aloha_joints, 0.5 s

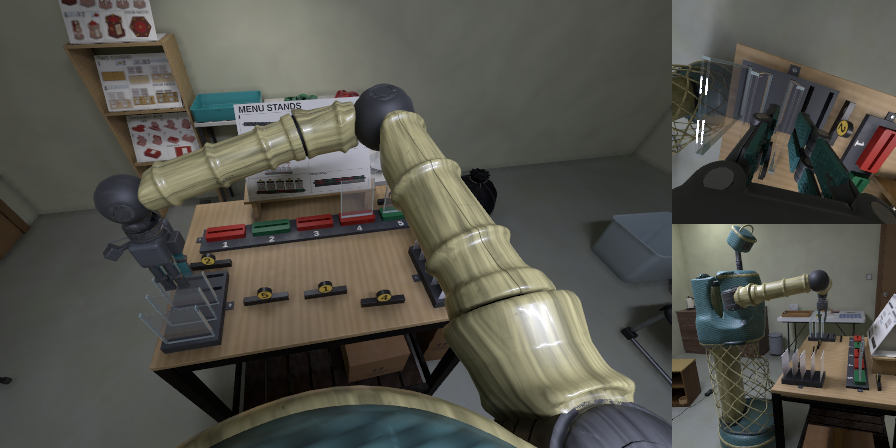R joints 100 10 78 102 98 78 9, 612 198 129, 0 0 -100, 99 -15 0, 24. Torso joints 685. Base. Head -19 44. Camera 128 -27 672, 68 -23 -69, -32 -95 0
[1.749, 0.168, 1.370, 1.782, 1.715, 1.369, 0.161, 0.21, 0.685, 0.000, 0.000, 0.000, -0.330, 0.767]

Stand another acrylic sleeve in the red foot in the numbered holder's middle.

[1.749, 0.169, 1.370, 1.783, 1.713, 1.368, 0.161, 0.00, 0.685, 0.000, 0.000, 0.000, -0.330, 0.767]
